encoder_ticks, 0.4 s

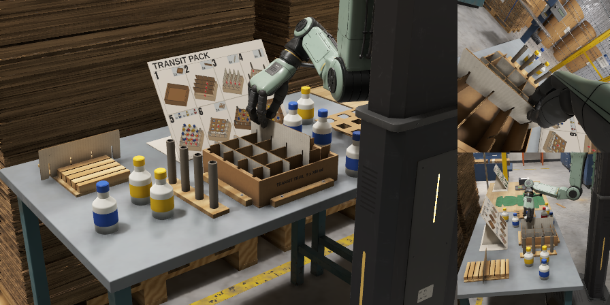R joints 22 -5 105 43 -107 -108, 414 11 140, 17 9 -98, -7 99 8, 0, tips 18 48 148, 30 64 150, 7 65 150, -14 52 67. Torso joints 828. Base. Camera -997 991 780, 78 -48 -39, -53 -85 -2
2298,1996,3244,2541,828,818,0,18,48,148,30,64,150,7,65,150,-14,52,67,828,0,0,2048

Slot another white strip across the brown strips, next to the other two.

2296,2002,3186,2532,862,787,0,20,61,144,29,57,147,8,59,147,-14,52,67,828,0,0,2048
